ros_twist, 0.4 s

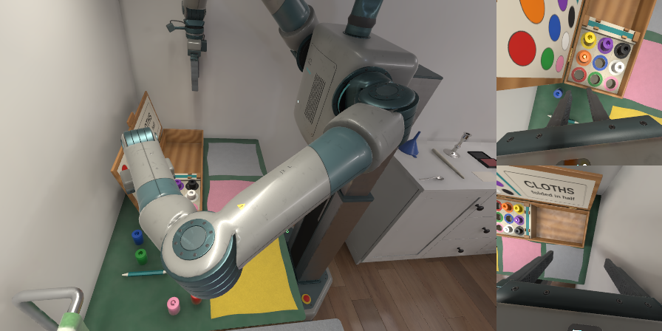R 471 -375 1127, 0 0 -100, 0 -100 0, 128. L 581 114 927, 1 -13 -99, -91 -41 5, 37. Camera 429 639 1546, -17 -74 -65, -98 13 12

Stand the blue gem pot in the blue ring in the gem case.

right_twist: {linear: {x: 0.000, y: 0.001, z: 0.000}, angular: {x: 0.00, y: 0.00, z: 0.00}}
right_gripper: {position: 0.128}
left_twist: {linear: {x: 0.111, y: 0.078, z: -0.061}, angular: {x: -0.13, y: -0.11, z: -0.66}}
left_gripper: {position: 0.037}
